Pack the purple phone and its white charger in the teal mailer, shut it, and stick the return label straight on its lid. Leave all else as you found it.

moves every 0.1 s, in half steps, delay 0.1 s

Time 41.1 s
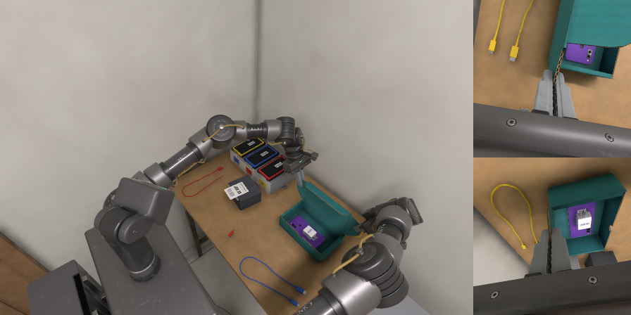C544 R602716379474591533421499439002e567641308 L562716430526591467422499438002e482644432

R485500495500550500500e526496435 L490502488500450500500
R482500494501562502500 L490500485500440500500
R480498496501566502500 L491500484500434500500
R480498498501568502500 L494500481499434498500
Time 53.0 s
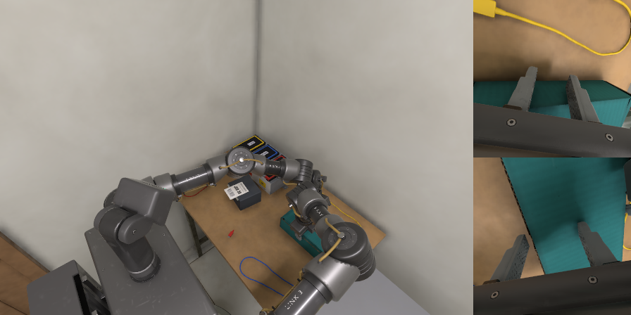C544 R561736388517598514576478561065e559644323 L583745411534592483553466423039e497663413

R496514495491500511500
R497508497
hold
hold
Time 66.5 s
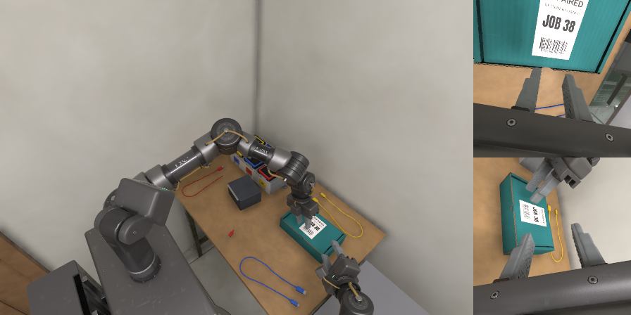C544 R568702353502537593541415533050e573657228 L556722388515597480561475425036e487638422

L439446512500498500500
L451460510
L467472507
L483486504500500500500
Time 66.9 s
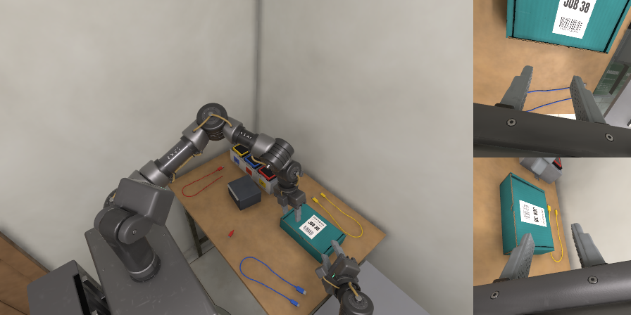C544 R568702353502537593541415533050e573657228 L544711390516597480561474425050e478631431

hold
hold
hold
hold
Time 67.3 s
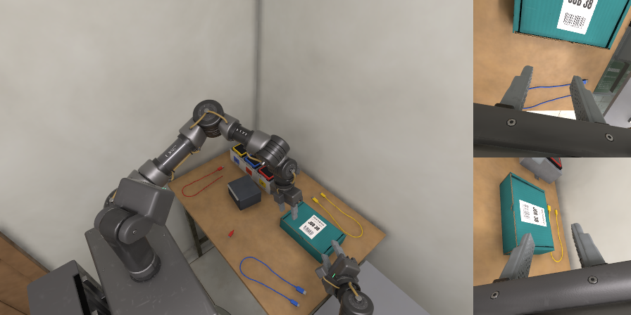C544 R568702353502538593541415533050e573657228 L542709391516597480561474425050e476630432

hold
hold
hold
hold
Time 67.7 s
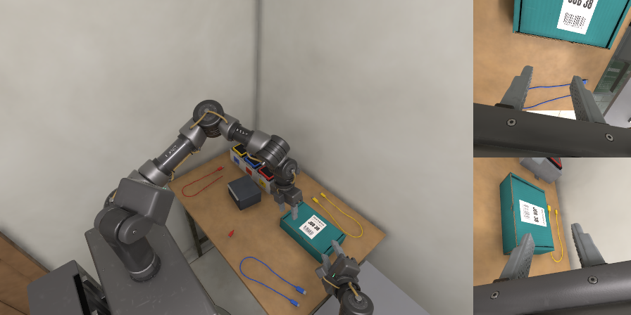C544 R568702353502538593541415534050e573657228 L542709391516597480561474425050e476630432

hold
hold
hold
hold
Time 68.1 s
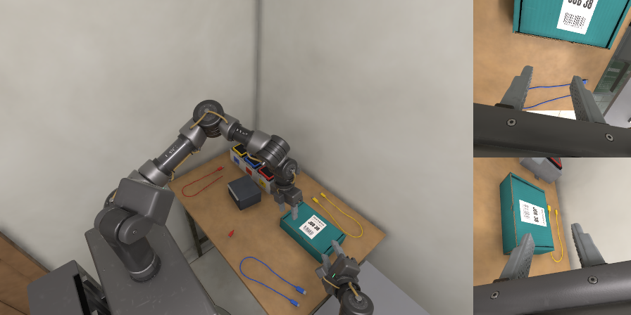C544 R568702353502538593541415533050e573657228 L542709391516597480561474425050e476630432

done
